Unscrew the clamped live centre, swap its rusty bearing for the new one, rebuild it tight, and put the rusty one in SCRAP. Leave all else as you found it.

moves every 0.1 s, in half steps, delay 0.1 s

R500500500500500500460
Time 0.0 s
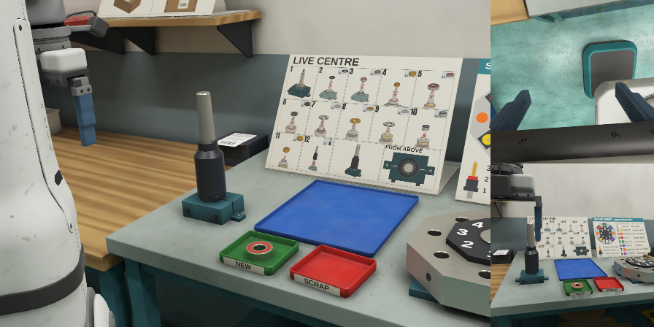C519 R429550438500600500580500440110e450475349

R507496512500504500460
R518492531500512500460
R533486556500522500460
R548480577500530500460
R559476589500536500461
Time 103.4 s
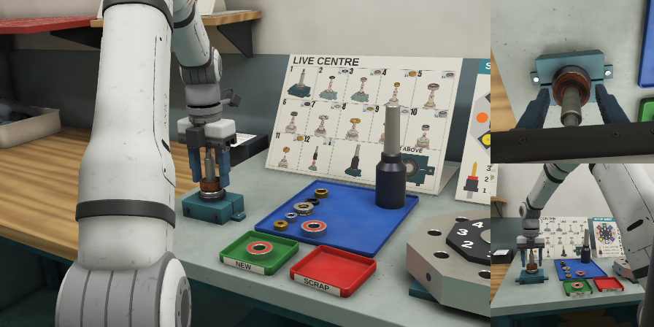C519 R477594497500600500583500444059e470492416

R500500500500500500460
R500500500500500500460
hold
R500498500500500500460
R500498498500500500490
R500498498500500500490
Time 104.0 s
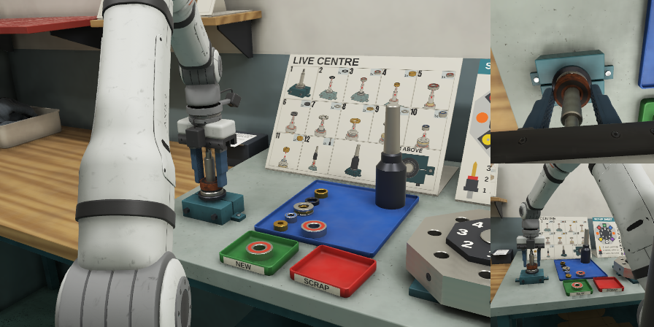C519 R477594497500600500583500444046e470492416

R500500498500500500490
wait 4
R502476500
R502450500
R500422500
R502408500
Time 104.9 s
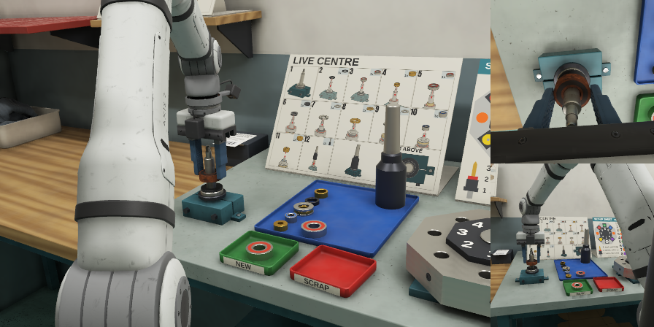C519 R477585497500600500583500444046e470490413

R504404500
R514410497
R547440485
R583476473
R604512466
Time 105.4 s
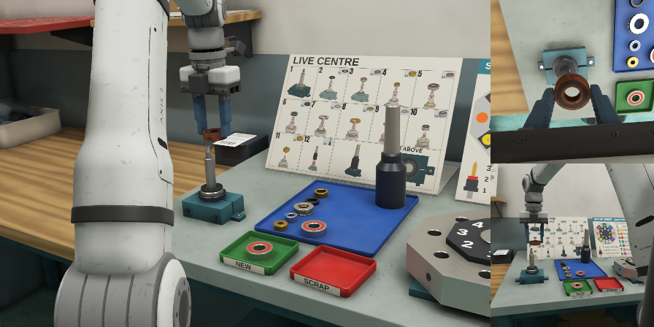C519 R486568494500600500583500444046e472486406

R604534466
R596552467
R592562469
R592566469
R592566469
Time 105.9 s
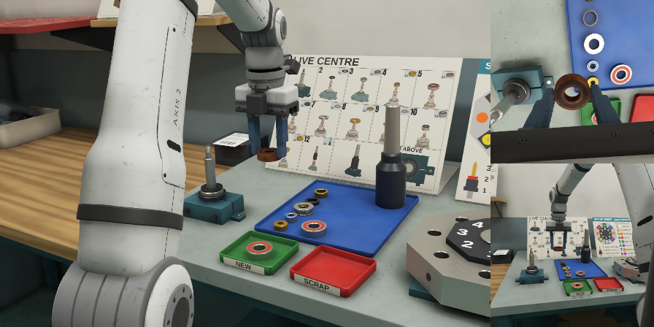C519 R509579487499600500583500444046e480487406

R590566469
R589564471
R579566474
R565568476
R539566486
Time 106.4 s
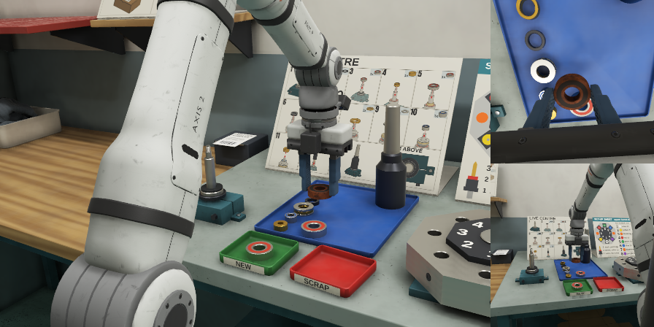C519 R532597480499600500583500445046e491491409

R516560493
R502542498
R500524498
R500508500
hold
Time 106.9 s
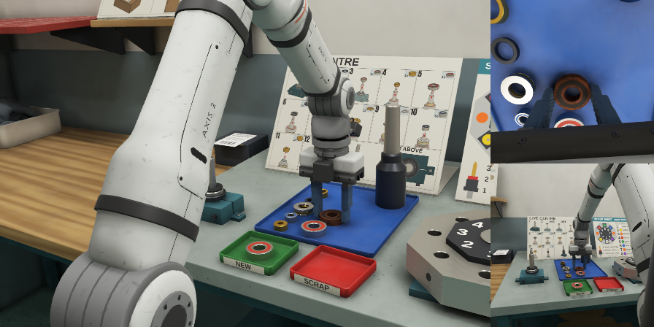C519 R535608478500600500583500444046e496496414

hold
R500504500500500500510
R500504500500500500509
hold
hold
R498486498
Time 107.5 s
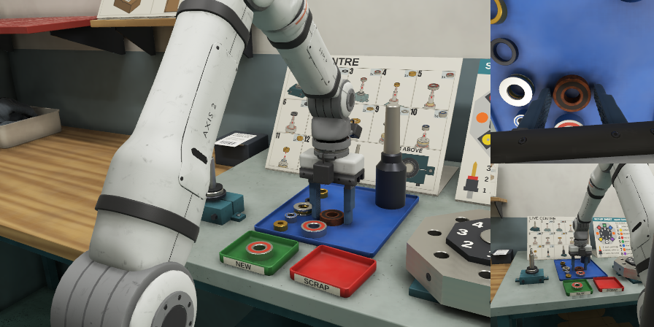C519 R535609478500600500583500445055e496496414

R498466498
R485454489500500500503
R462456468
R437470449
R422486436
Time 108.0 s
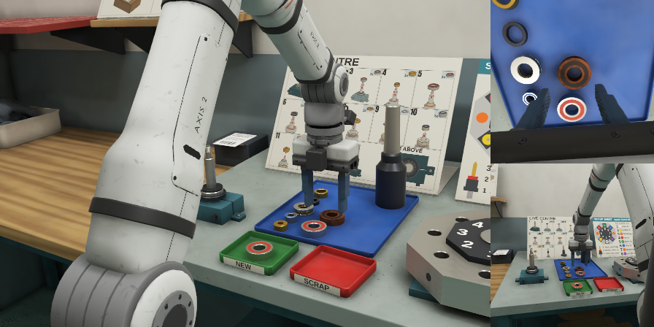C519 R528600472500600500583500445058e490489406

R418498433
R416502431
R416502433
R420502434
R433502444
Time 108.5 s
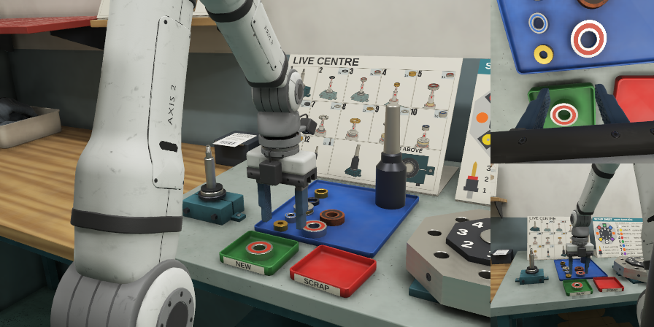C519 R507600455500600500583500445058e478481391

R449500457
R471500476
R487500489
hold
hold
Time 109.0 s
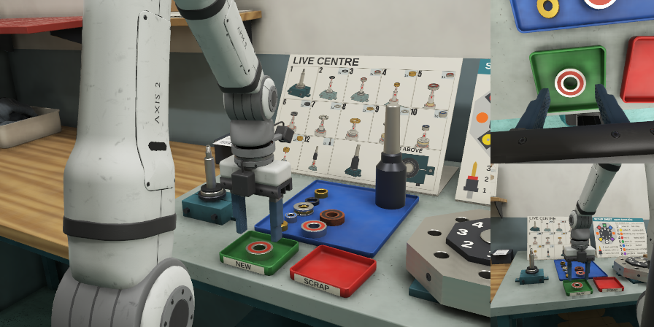C519 R500600449500600500583500444058e474479386

hold
R500518504
R500536506
R500542506
R500532502
R498518500
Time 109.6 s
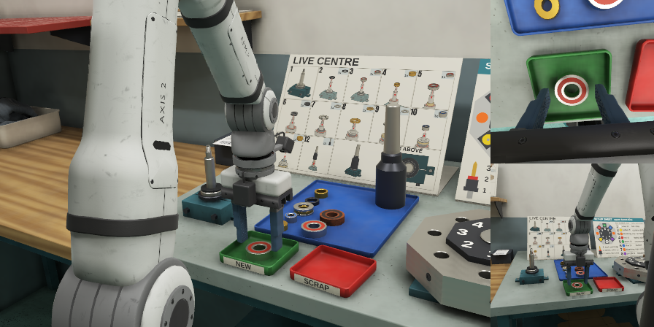C519 R500607450500600500583500444058e477481392

hold
R500500500
R500498500500500500460
R500498500500500500460
R500500500500500500460
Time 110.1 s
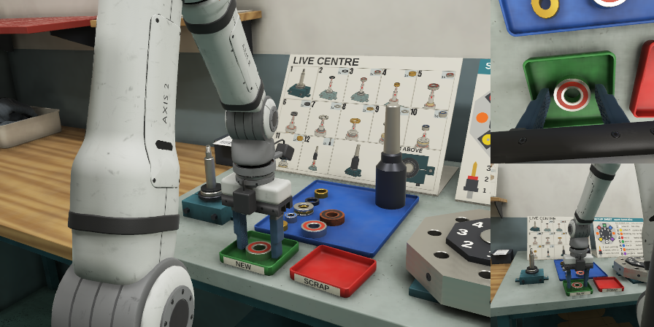C519 R500608450500600500583500444057e477481393

R500500500500500500460
R500500500500500500490
R500500500500500500490
R500500500500500500490
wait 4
R500478502
R496452506
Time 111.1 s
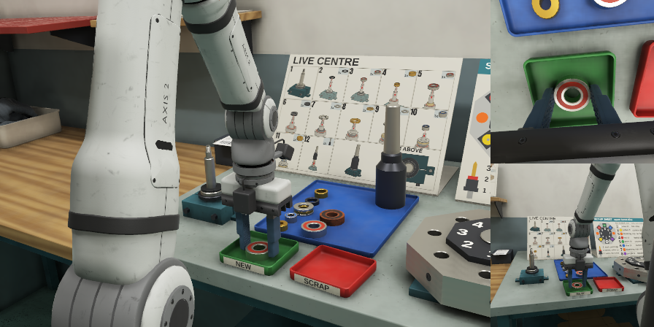C519 R500607450500600500583500444046e477481392

R487430525
R479420547
R472418566
R468418572
R466420574
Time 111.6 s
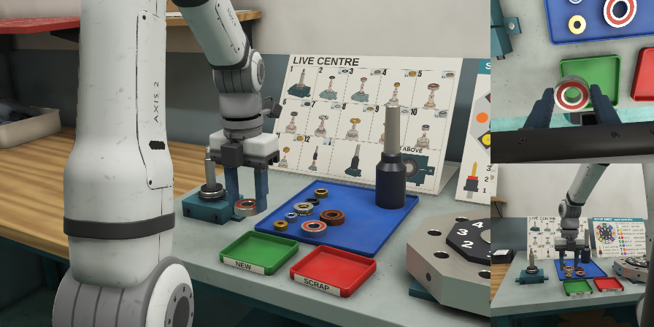C519 R495589460500600499583500445046e473479387

R466422576
R464424578
R462428580
R461442586
R459458590
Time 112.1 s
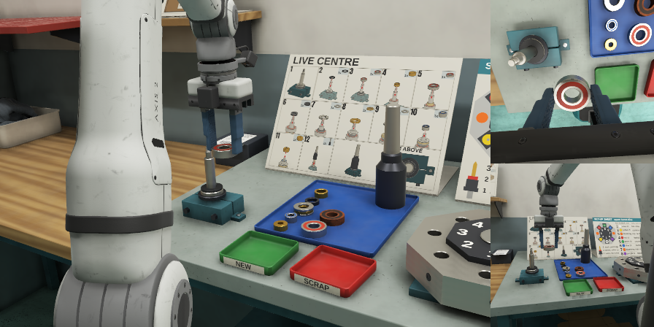C519 R485570480500600499583500445046e471481393

R461484586
R466508572
R478532543
R491546517
R498548500
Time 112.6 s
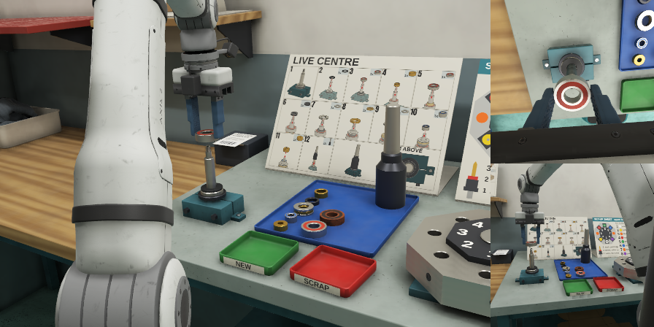C519 R477570498500600499583500444046e469487408

R500540498
R500524498
hold
hold
hold
R502508500
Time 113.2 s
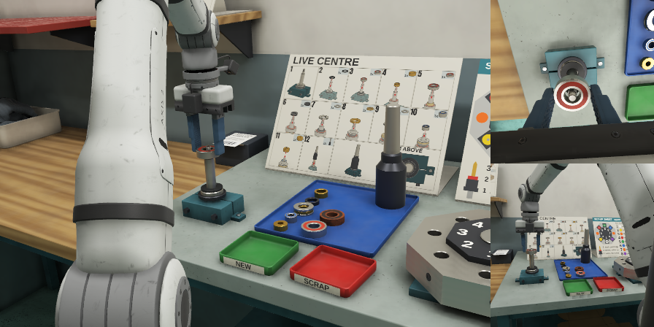C519 R477577497500600500583500444046e469488411

R502516500
R502528500
R500540500
R500556500
R500564500
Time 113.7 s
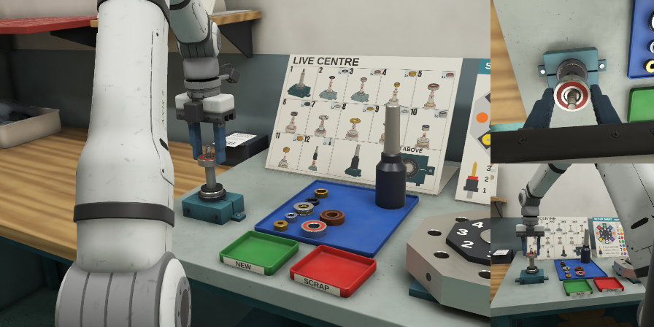C519 R478583498500600500583500445046e470489413

R500554498
R500534498
R500514498
hold
R500502498500500500500
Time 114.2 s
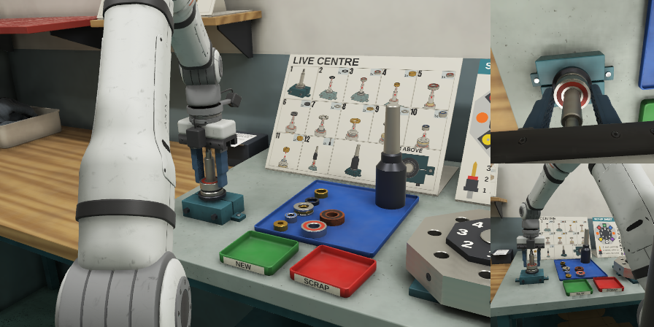C519 R478594498500600500583500444046e470492416

hold
hold
R500502498500500500510
R500502498500500500509
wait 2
R500494500
R500476500
